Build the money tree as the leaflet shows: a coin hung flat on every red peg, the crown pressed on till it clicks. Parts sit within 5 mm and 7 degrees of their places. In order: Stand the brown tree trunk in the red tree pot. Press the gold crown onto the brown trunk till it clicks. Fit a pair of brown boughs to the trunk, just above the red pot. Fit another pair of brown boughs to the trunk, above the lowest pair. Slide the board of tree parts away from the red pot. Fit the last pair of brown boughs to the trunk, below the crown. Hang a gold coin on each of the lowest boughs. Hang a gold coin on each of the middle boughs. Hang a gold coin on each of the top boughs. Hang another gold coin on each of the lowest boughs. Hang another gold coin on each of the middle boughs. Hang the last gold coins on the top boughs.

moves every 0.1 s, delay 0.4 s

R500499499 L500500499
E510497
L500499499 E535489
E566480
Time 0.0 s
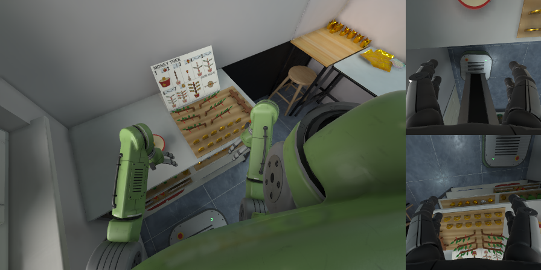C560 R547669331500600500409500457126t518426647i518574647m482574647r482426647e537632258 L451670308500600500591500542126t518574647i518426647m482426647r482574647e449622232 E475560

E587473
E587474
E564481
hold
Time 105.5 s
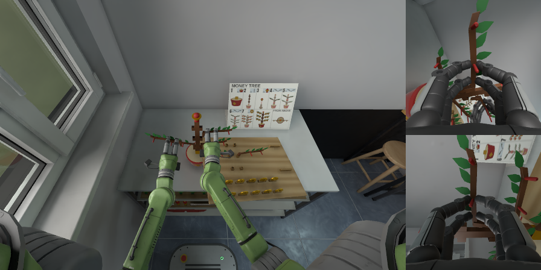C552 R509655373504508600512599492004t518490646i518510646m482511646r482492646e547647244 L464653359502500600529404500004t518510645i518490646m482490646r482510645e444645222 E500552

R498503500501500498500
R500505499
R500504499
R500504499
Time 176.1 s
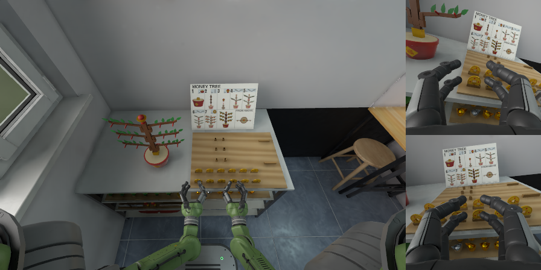C552 R535701327499509600600508500024t518480646i518520646m482520647r482480646e559642214 L486701326503509600597477499046t518531647i518469647m482469647r482531647e431646234 E500552

hold
hold
hold
hold
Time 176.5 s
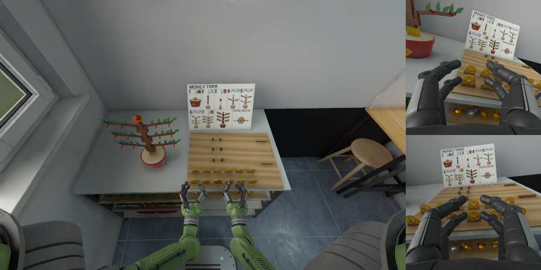C552 R535701327499509600600507500024t518480646i518520646m482520647r482480646e561642215 L486701326503509600597477499046t518531647i518469647m482469647r482531647e434645235 E500552

R500500500
hold
hold
R499505504t500494500i500505500m500505500r500495500 L499505505
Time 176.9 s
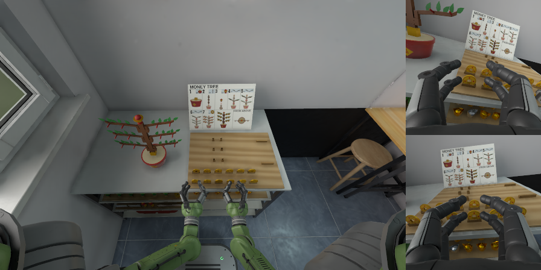C552 R536701327499509600600507500024t518480646i518520646m482520647r482480646e562642215 L487701326503509600597477499046t518531647i518469647m482469647r482531647e435646235 E500552

R499511510t500489500i500511500m500510500r500489500 L499511510
R499516515 L499517515500499500500
R498517517i500506500m500506500r500494500 L499519517
R498514515 L499515516
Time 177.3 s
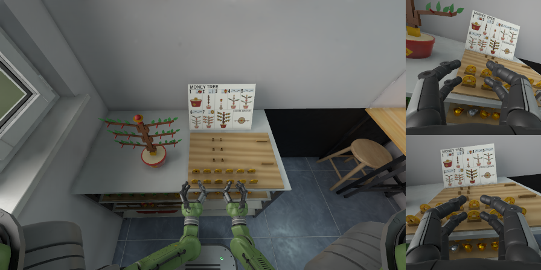C552 R536701327499509600600507500024t518480646i518520646m482520647r482480646e562642215 L487701327503509600597477499046t518531647i518469647m482469647r482531647e435646235 E500552

R499510511 L499510512
R500506509 L499507508
R500504507 L499505506
R500502504 L500502504
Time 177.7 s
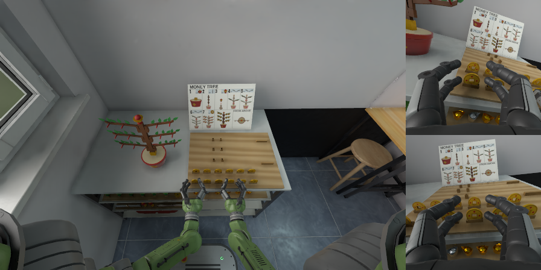C552 R535707333499508600600507500044t518470646i518530646m482530647r482470646e557646222 L487707332502508600597477500046t518531647i518469647m482469647r482531647e442647238 E500552

hold
hold
hold
hold
